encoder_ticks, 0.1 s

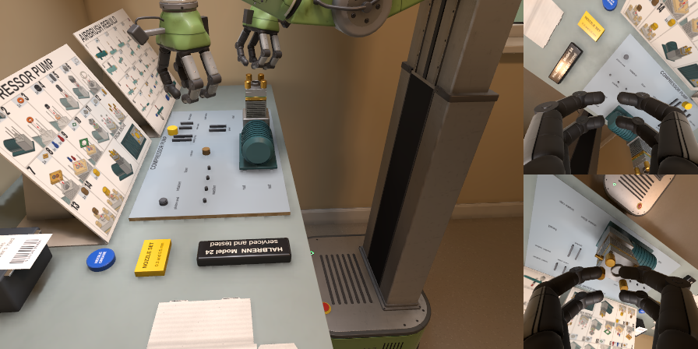R joints -25 -52 74 88 141 122 40, 363 -48 1018, 17 14 -98, -56 83 3, 20, tips 19 -18 130, 18 18 130, -18 19 130, -18 -18 130. L joints 6 -13 68 61 114 155 -122, 490 238 1049, 0 0 -100, 65 -76 0, 15, tips 19 15 131, 18 -16 131, -18 -15 130, -18 15 130. Torso joints 847. Base. Camera 389 846 1278, -4 -83 -55, -100 5 0
1759,1460,2895,3052,3655,3436,2507,20,19,-18,130,18,18,130,-18,19,130,-18,-18,130,2112,1900,2817,2743,3342,3813,665,15,19,15,131,18,-16,131,-18,-15,130,-18,15,130,847,0,0,2048

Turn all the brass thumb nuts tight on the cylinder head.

1782,1457,2860,3085,3717,3404,2330,20,18,-19,130,18,19,130,-18,18,130,-18,-18,130,2112,1894,2836,2727,3347,3807,671,15,19,15,131,18,-16,131,-18,-15,130,-18,15,130,845,0,0,2048
